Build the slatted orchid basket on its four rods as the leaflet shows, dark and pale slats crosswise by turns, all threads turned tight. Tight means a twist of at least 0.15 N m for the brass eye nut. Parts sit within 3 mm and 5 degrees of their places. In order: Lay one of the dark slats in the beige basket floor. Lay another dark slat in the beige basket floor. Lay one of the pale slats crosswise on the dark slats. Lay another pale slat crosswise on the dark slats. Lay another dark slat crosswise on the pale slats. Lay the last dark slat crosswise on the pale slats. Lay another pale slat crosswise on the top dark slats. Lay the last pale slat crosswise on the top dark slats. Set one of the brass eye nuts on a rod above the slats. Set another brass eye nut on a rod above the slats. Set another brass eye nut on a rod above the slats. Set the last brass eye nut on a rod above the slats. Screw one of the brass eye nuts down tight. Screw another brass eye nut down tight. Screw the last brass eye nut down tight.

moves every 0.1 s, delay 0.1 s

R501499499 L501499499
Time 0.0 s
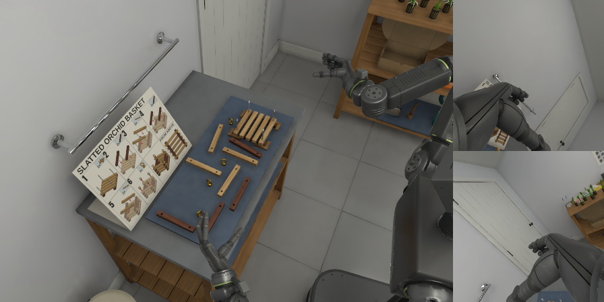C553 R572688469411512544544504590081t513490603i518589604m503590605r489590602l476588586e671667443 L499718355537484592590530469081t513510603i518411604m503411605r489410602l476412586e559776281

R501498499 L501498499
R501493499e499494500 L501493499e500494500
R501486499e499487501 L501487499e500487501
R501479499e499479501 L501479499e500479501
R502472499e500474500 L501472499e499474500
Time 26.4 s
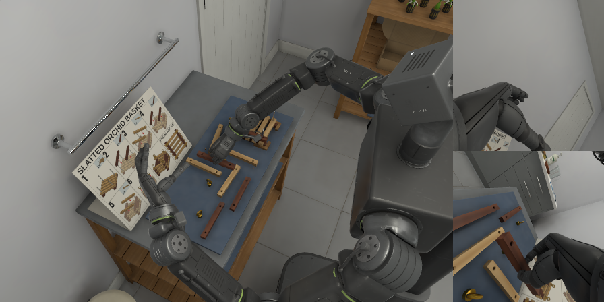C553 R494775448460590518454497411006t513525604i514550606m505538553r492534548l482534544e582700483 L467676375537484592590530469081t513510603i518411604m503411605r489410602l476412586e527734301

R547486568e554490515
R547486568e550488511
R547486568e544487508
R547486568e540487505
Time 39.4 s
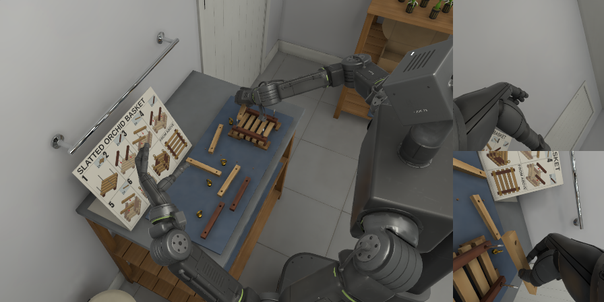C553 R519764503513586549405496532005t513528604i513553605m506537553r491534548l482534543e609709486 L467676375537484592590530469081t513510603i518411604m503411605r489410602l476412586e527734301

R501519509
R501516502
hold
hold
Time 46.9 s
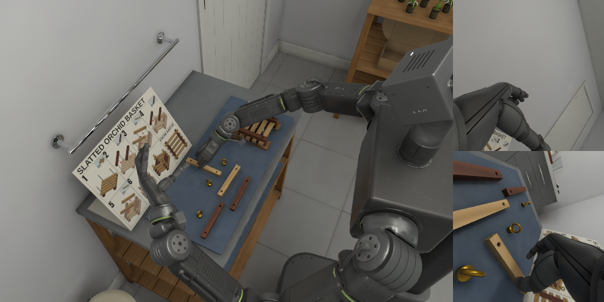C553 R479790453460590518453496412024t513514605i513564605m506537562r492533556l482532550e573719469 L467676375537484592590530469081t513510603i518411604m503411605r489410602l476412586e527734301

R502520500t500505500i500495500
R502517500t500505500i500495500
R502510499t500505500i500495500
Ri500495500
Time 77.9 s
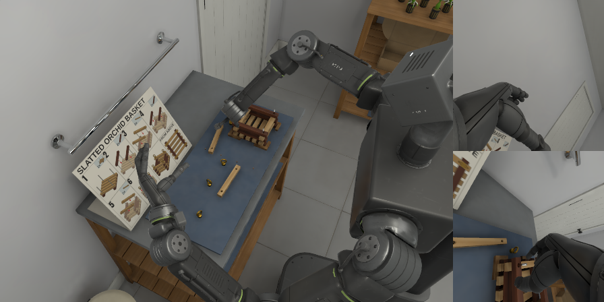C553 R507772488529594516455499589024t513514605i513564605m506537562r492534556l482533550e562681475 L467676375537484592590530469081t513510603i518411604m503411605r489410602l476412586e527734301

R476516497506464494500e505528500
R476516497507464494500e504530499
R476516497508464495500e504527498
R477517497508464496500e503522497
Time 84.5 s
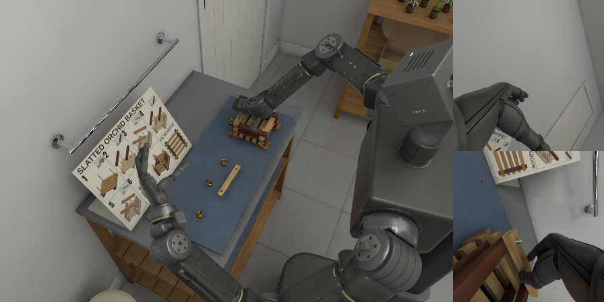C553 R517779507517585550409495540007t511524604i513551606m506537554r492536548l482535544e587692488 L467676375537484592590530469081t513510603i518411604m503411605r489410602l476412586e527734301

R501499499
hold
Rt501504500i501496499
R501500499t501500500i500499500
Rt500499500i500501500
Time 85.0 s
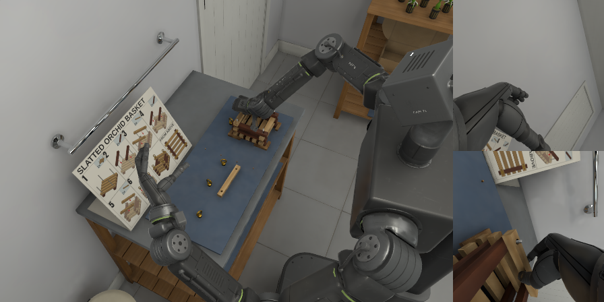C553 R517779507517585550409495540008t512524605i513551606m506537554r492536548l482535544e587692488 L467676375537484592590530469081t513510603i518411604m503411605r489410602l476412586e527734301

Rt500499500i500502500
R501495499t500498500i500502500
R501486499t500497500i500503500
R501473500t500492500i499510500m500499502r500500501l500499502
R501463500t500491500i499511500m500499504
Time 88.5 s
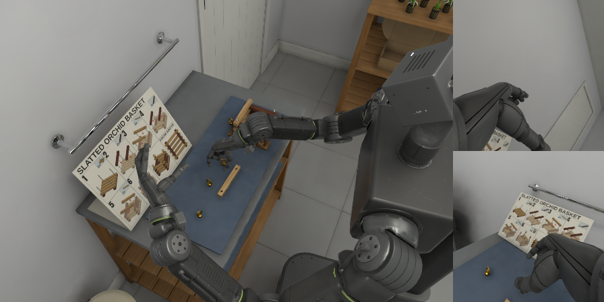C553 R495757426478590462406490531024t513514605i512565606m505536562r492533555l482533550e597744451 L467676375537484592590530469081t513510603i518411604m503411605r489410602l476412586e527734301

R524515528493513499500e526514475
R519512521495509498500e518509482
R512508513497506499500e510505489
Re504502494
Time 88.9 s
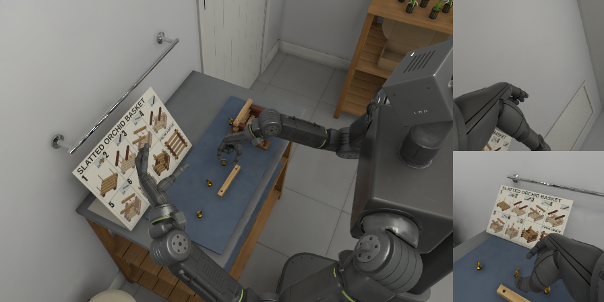C553 R502762436473586457411495546024t512514605i512565606m505536562r492533555l482533550e606750442 L467676375537484592590530469081t513510603i518411604m503411605r489410602l476412586e527734301

R503501502
hold
hold
R501499500
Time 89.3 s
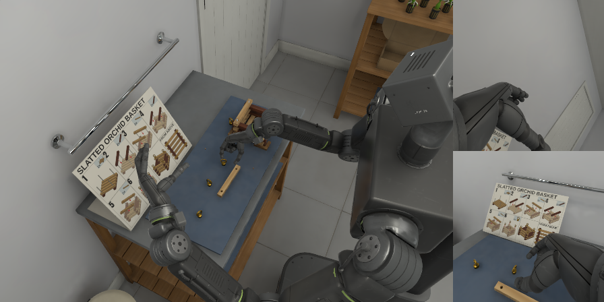C553 R504763437472585456413496548024t513514605i512565606m505536562r492533555l482533550e608750441 L467676375537484592590530469081t513510603i518411604m503411605r489410602l476412586e527734301

R501500500
R501507500
R501517500
R501532500
R501545500
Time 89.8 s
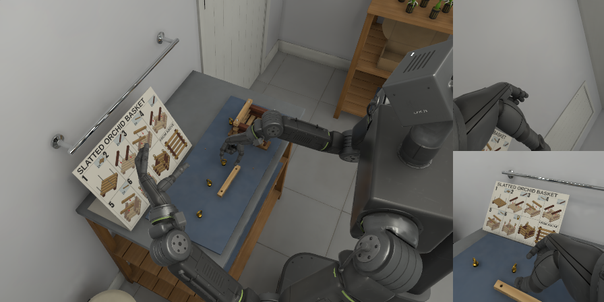C553 R504766438472586456413497548024t513514605i512565606m505536562r492533555l482533550e609750441 L467676375537484592590530469081t513510603i518411604m503411605r489410602l476412586e527734301

R501553501
R502554500
R502545500501500500500
R501533500
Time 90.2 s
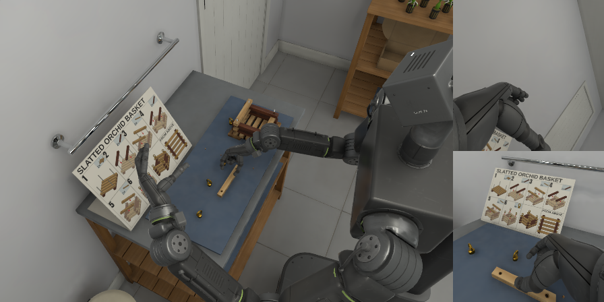C553 R504785438472585456412497548024t513514605i512565606m505536562r492533555l482533550e611751438 L467676375537484592590530469081t513510603i518411604m503411605r489410602l476412586e527734301

R501520500
R501510500
hold
hold
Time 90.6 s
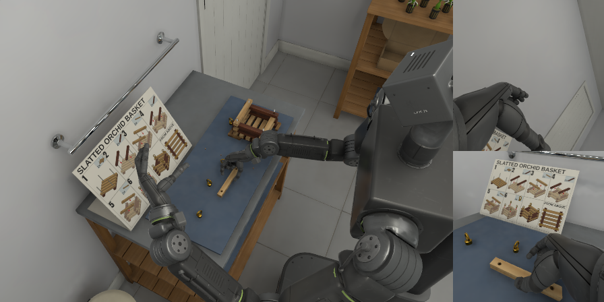C553 R504790438472586457412496548024t513514605i512565606m505536562r492533555l482533550e611752437 L467676375537484592590530469081t513510603i518411604m503411605r489410602l476412586e527734301

hold
R501509500t500502500i500496500
R502518500499501500500t500505500i500493500
R502521500t500505500i500493500
R502518500t500505500i500492499
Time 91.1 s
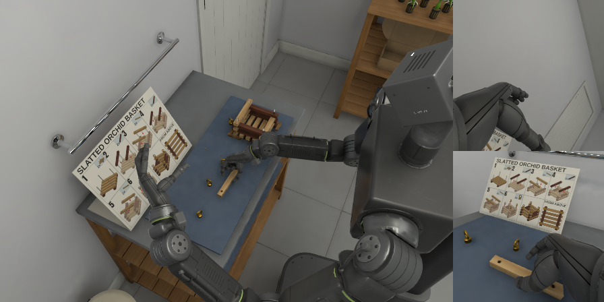C553 R504794438472586456413497549020t513516605i513561606m505536562r492533555l482533550e611752437 L467676375537484592590530469081t513510603i518411604m503411605r489410602l476412586e527734301

R501511500t500505500i500492499
Rt500505500i500493500
Rt500505500i501495500
Rt500505500i501495500
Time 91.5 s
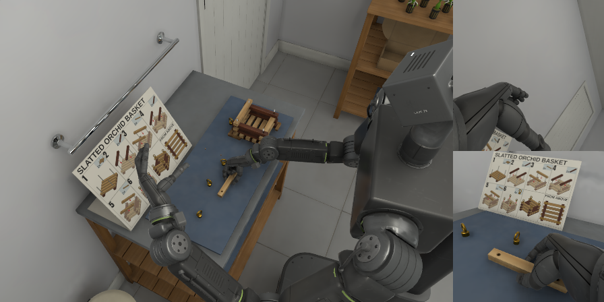C553 R504797438472585456413497549012t513521605i513553605m505536562r492533555l482533550e611752436 L467676375537484592590530469081t513510603i518411604m503411605r489410602l476412586e527734301

Rt500506500i501494500
Rt500503499i500498499
Rt500508498i501494498l500500499
R500499500t500514495i501489495m500500498r500500498l500500498
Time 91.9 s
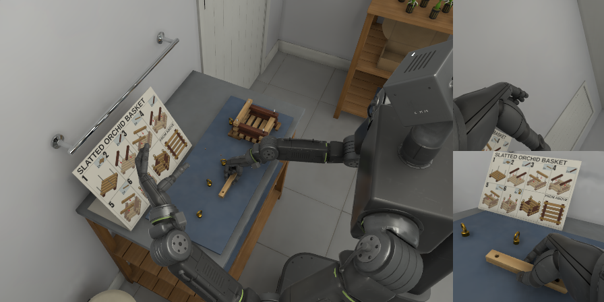C553 R504797438472585456413497549009t513522605i513550606m505536562r492533555l482533550e610752436 L467676375537484592590530469081t513510603i518411604m503411605r489410602l476412586e527734301

R500490500t500518494i502486494l501500498
R501478501t500515496i502488496m501500497r500500497l501500498
R505462505t501509498i502492497m501500497l501500498
R510451513t501507499i501493498r500500498l500500498
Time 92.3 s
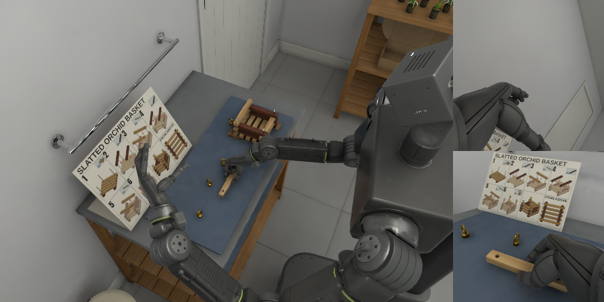C553 R504795438472586456413497549006t512524604i513549605m505536560r492533553l483533548e611752436 L467676375537484592590530469081t513510603i518411604m503411605r489410602l476412586e527734301

R520451527500499500500t501508498i501491497m500500497r500500498l500500498
R529457541t501510497i501490496r500500498l500500498
R537466552500498499500t502512497i502489496m500500497r500500498
R540471557t502514496i502487495r500500498l500501498
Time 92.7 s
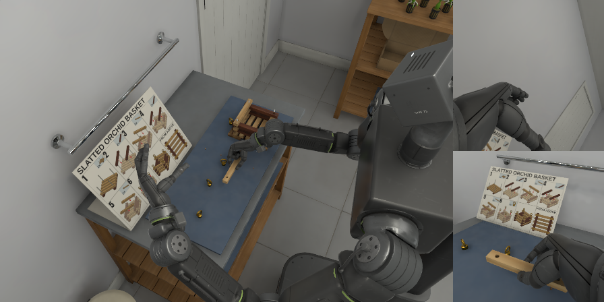C553 R509780446472586457413497549007t512524605i513550605m506537557r492533551l482533546e616749443 L467676375537484592590530469081t513510603i518411604m503411605r489410602l476412586e527734301

R541474559500498500500t502515496i502486495m500500498r500501498
R541475559500498500500t501516495m500501498e532471535
R541475559500498500500r500501499l500501499e530470530
R541475559r500501499e528471526
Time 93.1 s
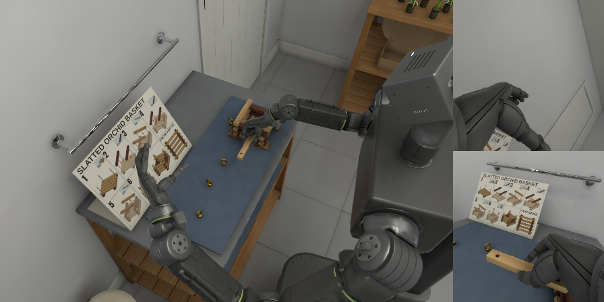C553 R522771465473586456412497547007t513524604i513549605m506537554r492534549l482534544e628741456 L467676375537484592590530469081t513510603i518411604m503411605r489410602l476412586e527734301

R542476559500498500500i503485494e525471523
R541480558
R536496550
R528514540t502515496r499501499
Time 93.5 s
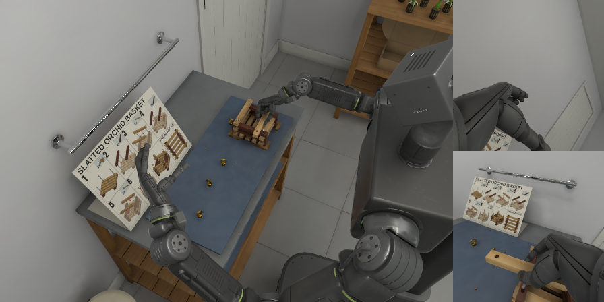C553 R536763484474586455411497546007t512524604i514550605m506538553r492535548l482535543e636731464 L467676375537484592590530469081t513510603i518411604m503411605r489410602l476412586e527734301

R518525525
R509525512
R504517504
R501509500
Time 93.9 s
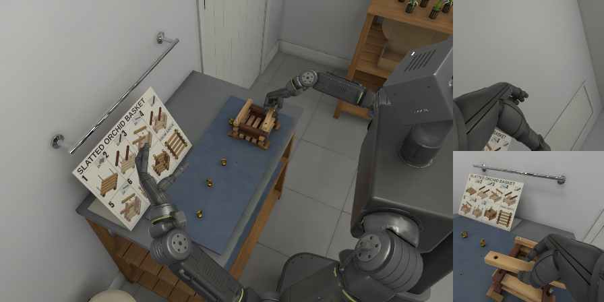C553 R543769495474585455411497545007t512524605i514549605m506538553r491535547l482535543e638730465 L467676376537484592590530469081t513510603i518411604m503411605r489410602l476412586e527734301

Rt503513496i501487495m500500499
Rt503508498i500492497
Rt503507498i500494498m499500500
R501499499m500500501r500500501
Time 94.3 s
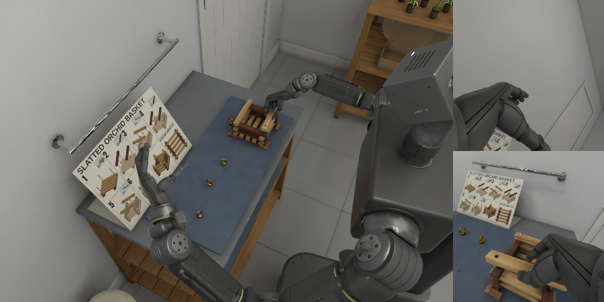C553 R543771495475586455411497545007t513524605i514549605m506538553r491536547l482535543e637731464 L467676375537484592590530469081t513510603i518411604m503411605r489410602l476412586e527734301

Rt501507498m500500502l500500501
Rt500507498i501493498
hold
R500500499500502500500
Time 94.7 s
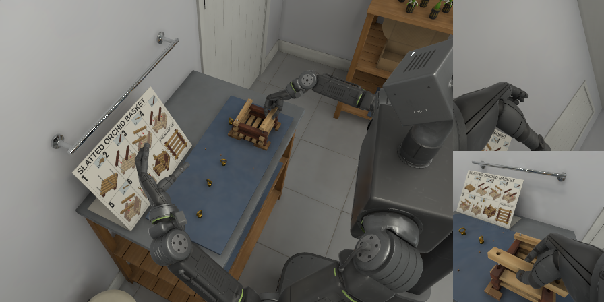C553 R543772495475586455411497545008t515524604i513550605m506538554r491535548l482535544e637731464 L467676375537484592590530469081t513510603i518411604m503411605r489410602l476412586e527734301

R500500499501503499500
R500501499501504499500
R500501499
R500501499500502500500
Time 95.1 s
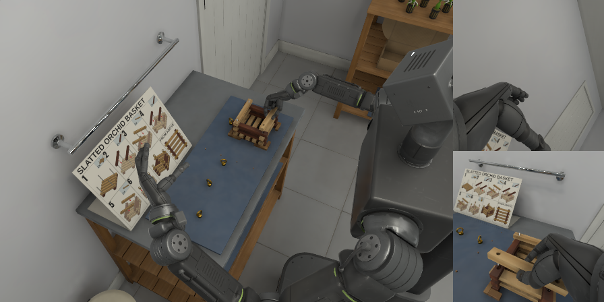C553 R543772495474586456412498548008t514524604i513550605m506538554r491535548l482535544e637731464 L467676375537484592590530469081t513510603i518411604m503411605r489410602l476412586e527734301

R500502499t499507499
R500503499
R501505499
R501507499
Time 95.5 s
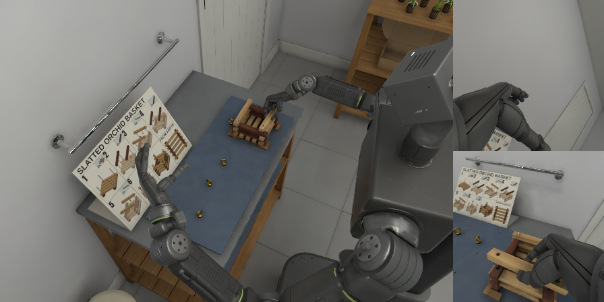C553 R543773495473586457413498549008t514524605i513550605m506538554r491535548l482535544e637732463 L467676375537484592590530469081t513510603i518411604m503411605r489410602l476412586e527734301

R501507499
hold
hold
R501500499
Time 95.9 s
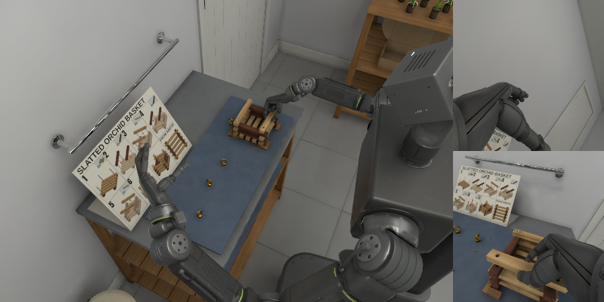C553 R543775495473586457413498549008t513524605i513550605m506538554r491535548l482535544e637732463 L467676375537484592590530469081t513510603i518411604m503411605r489410602l476412586e527734301

hold
hold
R500506499500499500500
R500512500500498500500
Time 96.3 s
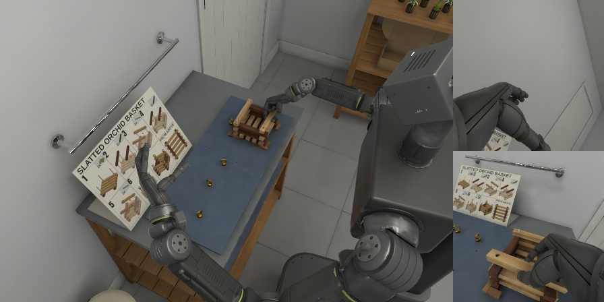C553 R543776495473586457413498549008t513524605i513550605m506538554r491535548l482535544e637732463 L467676375537484592590530469081t513510603i518411604m503411605r489410602l476412586e527734301

R500511500
R501506500
hold
hold
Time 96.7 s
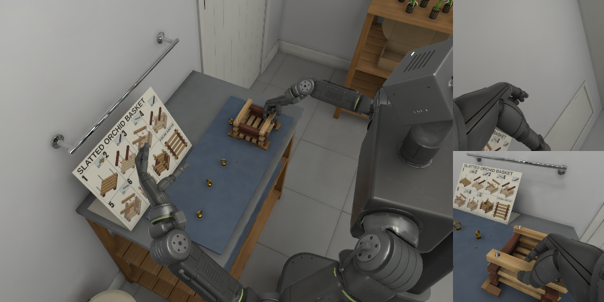C553 R543779496474586456412498548008t513524605i513550605m506538554r491535548l482535544e635733462 L467676375537484592590530469081t513510603i518411604m503411605r489410602l476412586e527734301

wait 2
R500501499t500503499i500496499
Rt499500500i500500501
Rt500499500i500501500
R501499499t500499500i500502500
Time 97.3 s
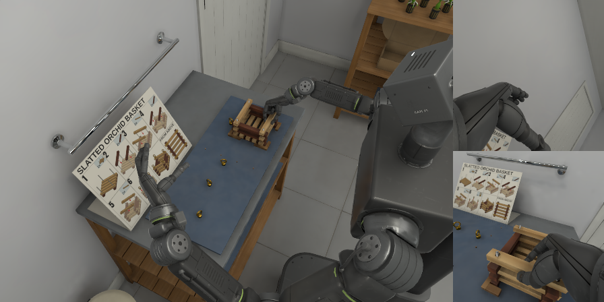C553 R543779496474586456412498548009t513523605i513551606m506538554r491535548l482535544e635733462 L467676375537484592590530469081t513510603i518411604m503411605r489410602l476412586e527734301

R501494499t500498500i500502499
R501489499t500497500i500503500
R501485499t500493500i500509500m500500502r500499502l500500501
R501486499t500492500i500512500m500501503r500498503l500500502
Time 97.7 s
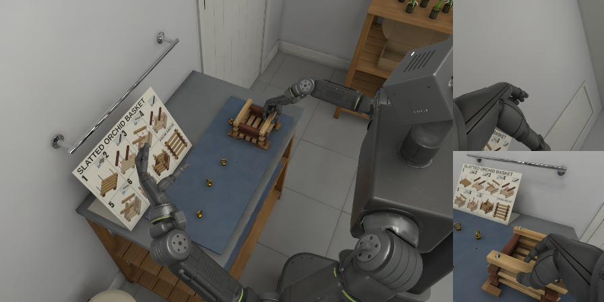C553 R543777496474586456412498548013t513520605i513554606m506538554r491535548l482535544e636733463 L467676376537484592590530469081t513510603i518411604m503411605r489410602l476412586e527734301

R501490499t500494500m500499505r500499505l501499504
Rm500499506l500499503
Rr500500503
Rl500500501
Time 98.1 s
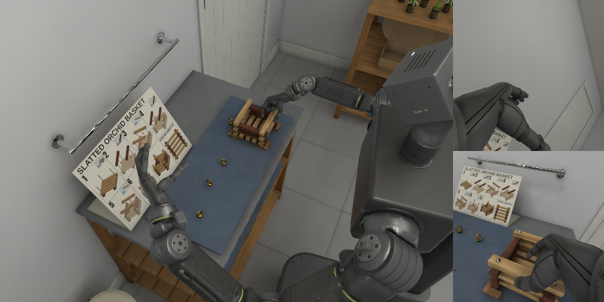C553 R543774495474586456412498548024t513514605i513565606m506537561r491534553l482534548e637732463 L467676375537484592590530469081t513510603i518411604m503411605r489410602l476412586e527734301

Rr500500502
Rt500501500l501500501
Rt500500499i500501500m499500501
Rt500495500i501507501m499501510
Rt500486501i503514501m499509527
Rt500480500i506521499m499533540
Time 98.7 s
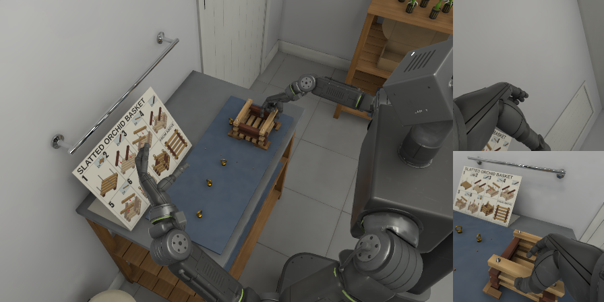C553 R543774496474586456412498548029t513511605i514569606m505537568r491534555l482534549e637732463 L467676375537484592590530469081t513510603i518411604m503411605r489410602l476412586e527734301

Rt500481498i505515498m501550532l500499501
Ri504510498m501538517
Rm501523502
Rm500510499
